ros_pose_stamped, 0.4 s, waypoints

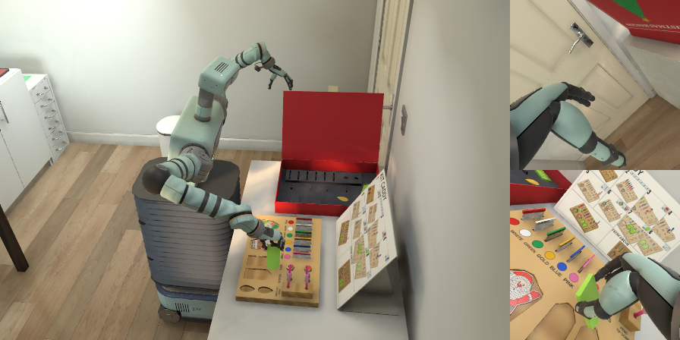R 418 -468 94, 0 14 -99, 100 7 0, 25, tips 14 15 105, 12 68 106, 5 37 56. L 360 432 247, 0 0 -100, -100 0 0, 81, tips 13 11 103, 18 -89 104, 4 -89 105. Base. Camera 558 -1606 1266, -13 80 -59, 99 13 -4
right_pose: {position: {x: 0.4178, y: -0.4680, z: 0.0938}, orientation: {x: -0.680, y: -0.730, z: -0.048, w: 0.048}}
right_gripper: {position: 0.0253}
right_thumb: {thumb_x: 0.0135, thumb_y: 0.0146, thumb_z: 0.1047}
right_index: {index_x: 0.0119, index_y: 0.0683, index_z: 0.1055}
right_middle: {middle_x: 0.0054, middle_y: 0.0368, middle_z: 0.0561}
left_pose: {position: {x: 0.3604, y: 0.4324, z: 0.2467}, orientation: {x: 0.706, y: -0.708, z: -0.001, w: 0.001}}
left_gripper: {position: 0.0806}
left_thumb: {thumb_x: 0.0133, thumb_y: 0.0109, thumb_z: 0.1028}
left_index: {index_x: 0.0180, index_y: -0.0891, index_z: 0.1039}
left_middle: {middle_x: 0.0039, middle_y: -0.0892, middle_z: 0.1052}
base: {forward: 0.0000, left: 0.0000, turn_left: 0.000}

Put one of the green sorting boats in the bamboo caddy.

right_pose: {position: {x: 0.4242, y: -0.4656, z: 0.1081}, orientation: {x: -0.723, y: -0.662, z: -0.149, w: 0.132}}
right_gripper: {position: 0.0109}
right_thumb: {thumb_x: 0.0139, thumb_y: 0.0199, thumb_z: 0.1042}
right_index: {index_x: 0.0125, index_y: 0.0628, index_z: 0.1053}
right_middle: {middle_x: 0.0054, middle_y: 0.0368, middle_z: 0.0567}
left_pose: {position: {x: 0.3606, y: 0.4326, z: 0.2465}, orientation: {x: 0.706, y: -0.708, z: -0.001, w: 0.001}}
left_thumb: {thumb_x: 0.0132, thumb_y: 0.0109, thumb_z: 0.1027}
left_index: {index_x: 0.0172, index_y: -0.0898, index_z: 0.1040}
left_middle: {middle_x: 0.0039, middle_y: -0.0888, middle_z: 0.1052}
base: {forward: 0.0000, left: 0.0001, turn_left: 0.000}
